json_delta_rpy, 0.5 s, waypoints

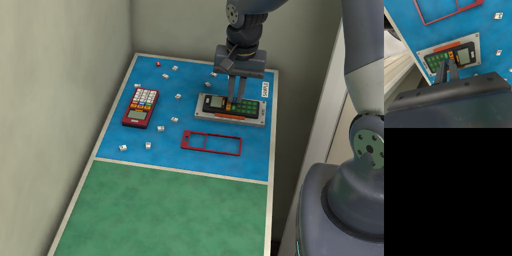R 322 -302 48, 0 0 -100, 100 -1 0, 9. Base. Camera 318 643 772, 8 -74 -66, -99 -15 5

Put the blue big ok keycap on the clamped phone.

{"arm": {"position": {"x": 0.1, "y": 0.1, "z": -9.8}, "grip": 0.13}}
